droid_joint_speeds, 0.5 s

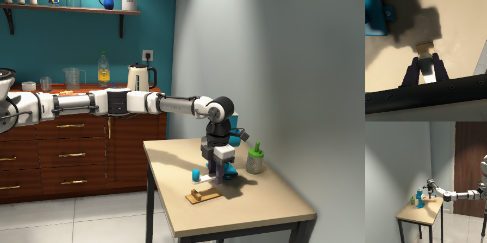R joints -11 87 80 73 -81 -97 118, 810 -268 901, 5 -1 -100, 1 -100 1, 27. Torso joints 611. Base. Camera 278 -954 1417, 47 80 -37, 87 -48 7

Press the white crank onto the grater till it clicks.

[-0.40, 0.06, 0.16, 0.86, 0.66, 0.42, -0.45, 1.00, -0.009, 0.000, 0.000, 0.000]
